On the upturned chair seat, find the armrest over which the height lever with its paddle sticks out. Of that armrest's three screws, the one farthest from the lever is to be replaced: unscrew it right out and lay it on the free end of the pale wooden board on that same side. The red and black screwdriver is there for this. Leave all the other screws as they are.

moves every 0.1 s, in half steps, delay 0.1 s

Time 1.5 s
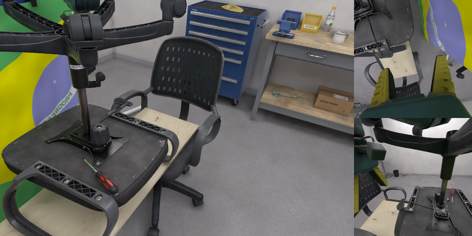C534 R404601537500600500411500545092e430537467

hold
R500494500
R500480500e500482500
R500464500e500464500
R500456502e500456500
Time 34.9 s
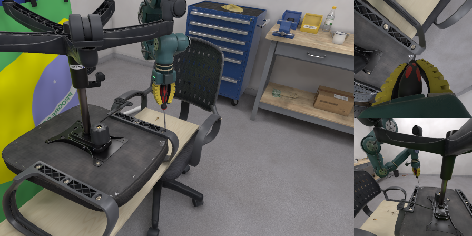C534 R496631472502600496590500544016e479601542

R501508504510498504500
hold
hold
hold
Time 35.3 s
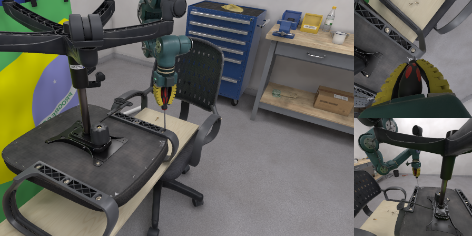C534 R496632473500600500589500545016e479599541

R500502502500506500500
R501502504500510500500
R501502504500510500500
R501500504500512500500
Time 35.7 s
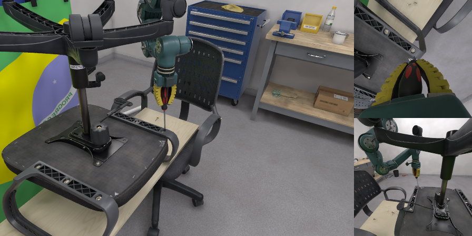C534 R496632474500600500592500540016e478598542

R501500504500512500500
R501500504500512500500
R501500504500512500500e495492505
R501502504500510500500
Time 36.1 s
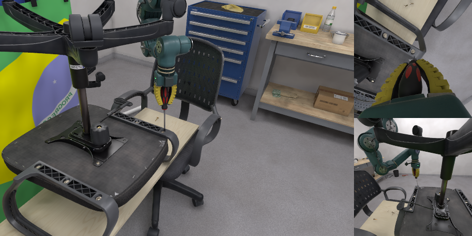C534 R497632474500600500595500531016e477598543

R499502504500510500500
R499500506500512500500
R501500506500512500500
R501502506500512500500
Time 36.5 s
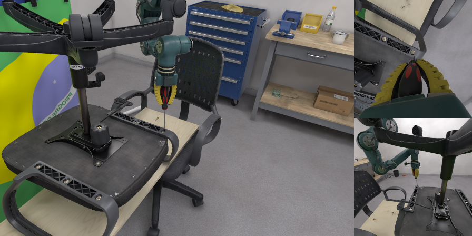C534 R497633476500600500597500523016e476597544

R501502504500512500500
R499500504500512500500
R499500504500510500500
R501500504500510500500
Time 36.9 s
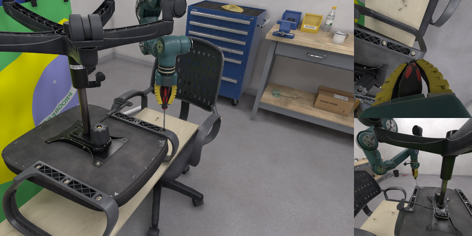C534 R497633477500600500599500514016e475596545

R501500504500512500500e498508500
R501500504500512500500
R501500504500512500500
R501500504500512500500
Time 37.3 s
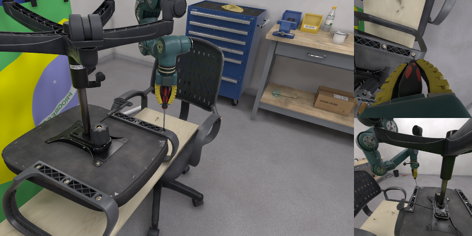C534 R497633478500600500600500505016e474597546

R499502506502512500500
R499502504500510500500
R502508502500506500500
R502514502500504500500
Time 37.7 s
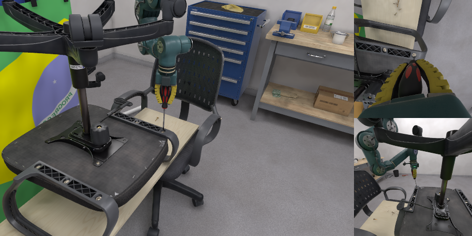C534 R497634478500600500600500498016e474597546

R500510500
hold
R500500500
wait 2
R500502500
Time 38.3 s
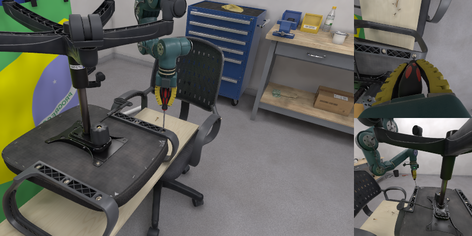C534 R497636479500600500600500497016e473597547

R500506500
R500506500
R500506500
R500506500
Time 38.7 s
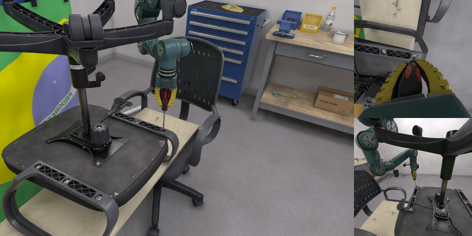C534 R497637479500600500600500497016e473597547

R500506500
hold
R498506500
hold
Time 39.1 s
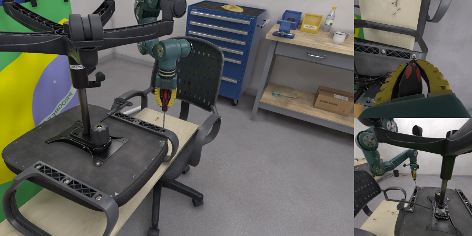C534 R497637479500600500600500497016e473597547

hold
R500506498
R499506494
R500506490500500500500
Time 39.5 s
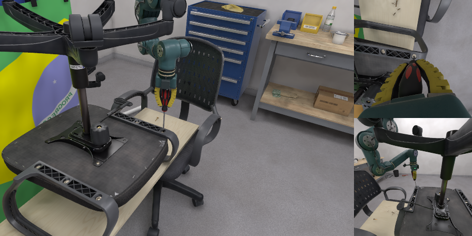C534 R497637478500600500600500497016e474598546

R500506488
R500506488
R498506486
R498506486
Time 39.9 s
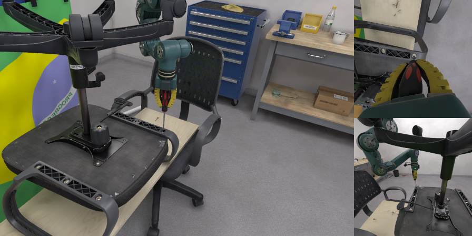C534 R497637477500600503600500497016e476599545

R500502490
R499504494
R499504492
R499502492
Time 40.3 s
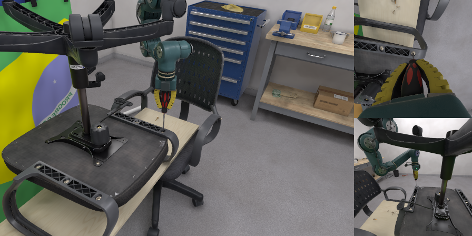C534 R497637475500600500600500497015e477599544

R499504494
R499504492
R499504494
R501502496
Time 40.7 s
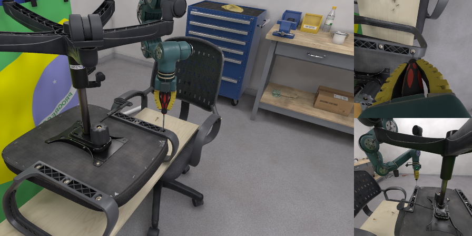C534 R497637472500600500600500497015e479600542

hold
hold
R500504500
R500508500500494500500
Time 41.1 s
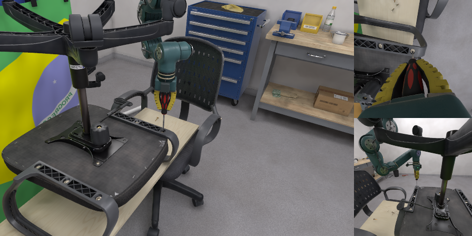C534 R497637472500600500600500497015e479600542

R500514500500488500500
R500520502500486500500
R499524504500486500500
R499528504500486500500
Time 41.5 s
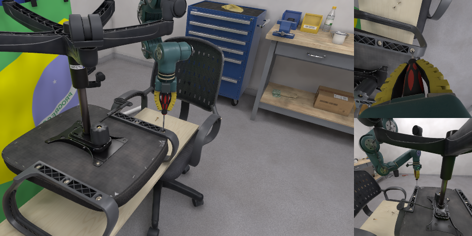C534 R497638472500600500600500506015e479600542

R497530504500486500500
R497530506500486500500
R499530506500484500500
R499530506500484502500
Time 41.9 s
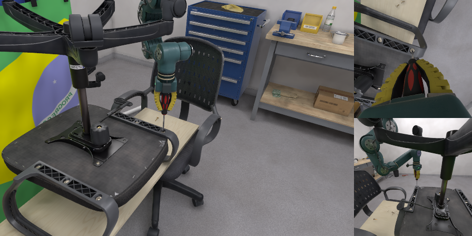C534 R497638471500600500599500516015e479600541

R499530506500484502500
R497530506498476500500
R497530506498466500500
R497530506500462500500
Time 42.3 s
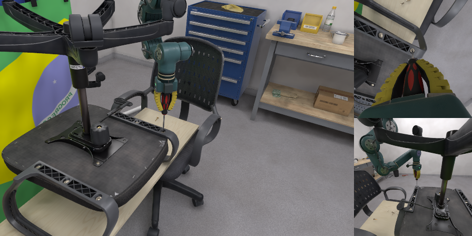C534 R497638472500600500595499533015e479600541

R497530504500460502500
R497530506500456502500
R499530506500454500500
R499530506500454500500
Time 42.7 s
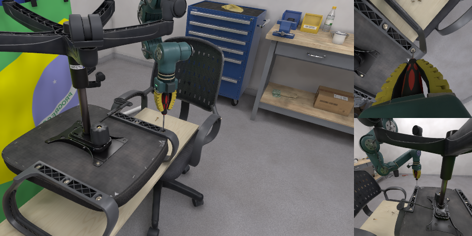C534 R497638472500600500585500553016e479600541

R501530504500450500500
R501528504500446498500
R501530504500446498500
R501530504500446498500
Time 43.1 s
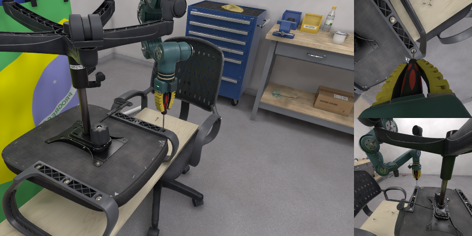C534 R497638472500600499565501576017e479600542

R502530502502446500500
R501530504502446500500
R499530504500448500500
R499530504500450500500
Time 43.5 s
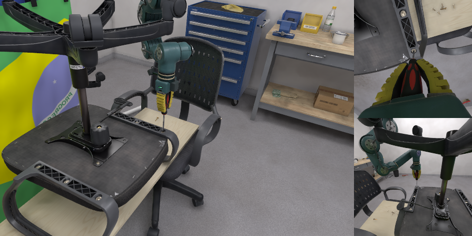C534 R497638472500600500542500591017e479600541

R499530504500450500500
R499530504500452500500
R497530504500452500500
R497530504500452502500
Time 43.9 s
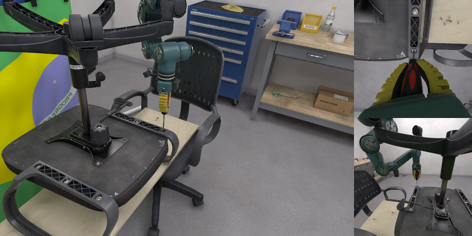C534 R497637472501600500509500600017e479600541

R497530504500454502500
R497532504500456502500
R497532504498458502500
R495530503498458502500
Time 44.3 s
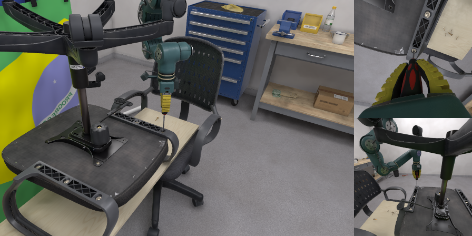C534 R497637472501600501478499598017e479600541

R495530503498458502500
R495530503498452502500
R495530503498442502500
R495530503497430504500
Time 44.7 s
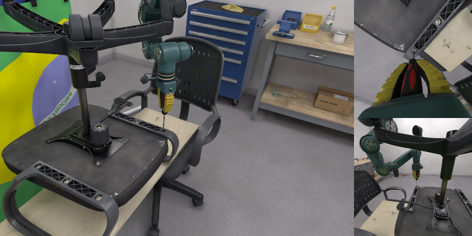C534 R497638472502600501444500583017e479600541

R496530501495420503500
R494530501496414501500
R494530501496414501500
R496530499493414503500
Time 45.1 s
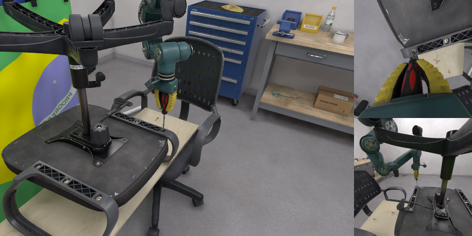C534 R497637472502600503409501542017e480600541

R496530499493420503500
R494530497493450503500
hold
R494530497491496503500
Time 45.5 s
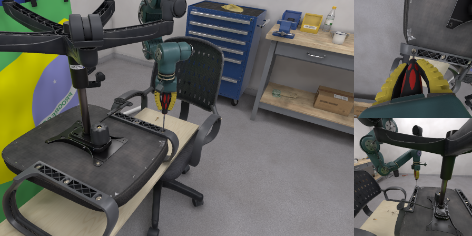C534 R497637473501600503400501497017e480601540

hold
hold
R497512495498500500500
R497498495502502498500
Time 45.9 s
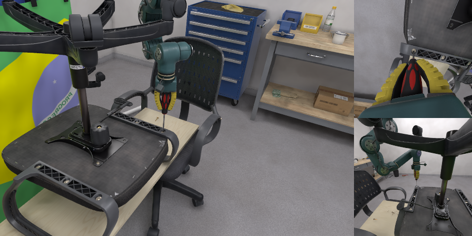C534 R497637472502600504400502497017e480601540

R498492498502508498500
R500488500500524500500
R500494502498562500500e496484512
R500498500500598500500
